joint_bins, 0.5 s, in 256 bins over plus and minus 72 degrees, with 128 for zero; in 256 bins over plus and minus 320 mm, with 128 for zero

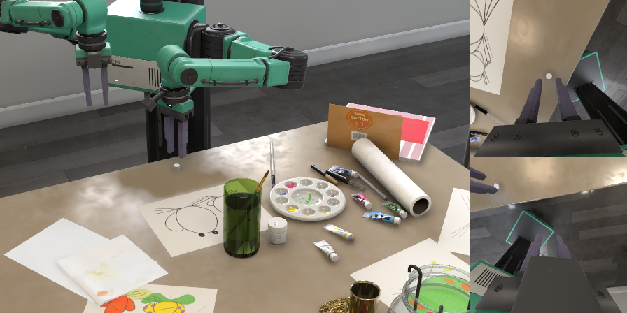R joints 115 24 -88 88 -68 103 -144, 371 -9 915, 0 0 -100, 50 -86 0, 28. L joints 96 66 -83 111 -83 100 26, 371 193 813, 0 0 -100, -34 -94 0, 28. Torso joints 549. Camera 1879 827 1736, -82 -27 -50, -31 95 1

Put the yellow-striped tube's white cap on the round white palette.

128 128 128 128 128 128 128 90 120 130 124 130 121 119 128 88 128
